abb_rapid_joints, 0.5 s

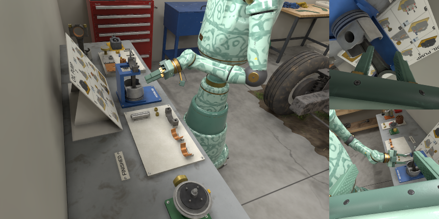R joints 59 42 -43 115 -84 79 -65, 365 -49 450, -17 90 -40, 98 21 6, 110. L joints -10 24 -30 114 -29 -64 36, 422 238 116, 90 23 -38, 14 68 72, 40. Torso joints 513. Base. Camera 460 1061 612, -12 -77 -63, -99 9 8
T_ROB_R: MoveAbsJ [59.0,42.4,-42.6,115.0,-84.3,79.4,-64.6], vmax, fine, tool0;
T_ROB_R: g_MoveTo 110.0;
T_ROB_L: MoveAbsJ [-9.6,24.0,-30.4,114.3,-28.7,-64.2,36.2], vmax, fine, tool0;
T_ROB_L: g_MoveTo 40.3;
Set_torso [513.2];
Set_base [0.0,0.0,0.0];

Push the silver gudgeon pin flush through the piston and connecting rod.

T_ROB_R: MoveAbsJ [59.1,42.3,-42.6,115.0,-84.3,79.4,-64.6], vmax, fine, tool0;
T_ROB_L: MoveAbsJ [-6.8,32.0,-34.1,114.7,-21.2,-67.8,19.8], vmax, fine, tool0;
Set_base [0.0,-0.1,0.0];
